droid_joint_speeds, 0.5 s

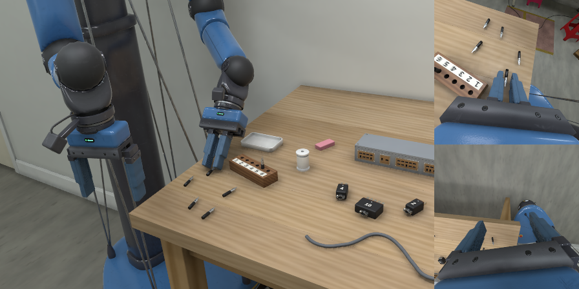R joints 20 -2 110 0 -106 -138, 404 -333 110, 4 -1 -100, -88 -47 -3, 94. L joints -30 -14 93 38 -49 120, 350 -60 18, 22 -67 -71, -95 -32 0, 17. Torso joints 770. Camera 1086 -644 539, -69 57 -45, 67 73 -12

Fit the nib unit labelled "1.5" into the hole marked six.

[0.00, 0.00, 0.00, 0.00, 0.00, 0.00, 0.00, 0.00, 0.00, 0.00, 0.01, 0.00, -0.01, 1.00, 0.000]
